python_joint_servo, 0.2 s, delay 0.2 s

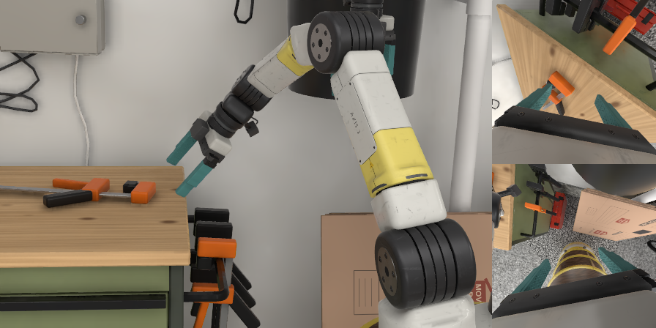R joints -22 10 -1 79 -8 94 21, 509 -58 1276, 0 0 -100, 0 -100 0, 110. L joints -19 36 -17 85 -45 42 -65, 775 217 1062, 46 44 -77, -89 25 -38, 99. Camera -753 1002 1566, 82 -51 -27, -52 -85 3
right.servo_j([-0.380, 0.183, -0.010, 1.371, -0.148, 1.644, 0.364])
right.gripper.move(0.110)
left.servo_j([-0.327, 0.627, -0.289, 1.479, -0.778, 0.739, -1.129])
left.gripper.move(0.099)

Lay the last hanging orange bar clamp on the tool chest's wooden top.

left.servo_j([-0.319, 0.551, -0.255, 1.571, -0.631, 0.722, -0.970])
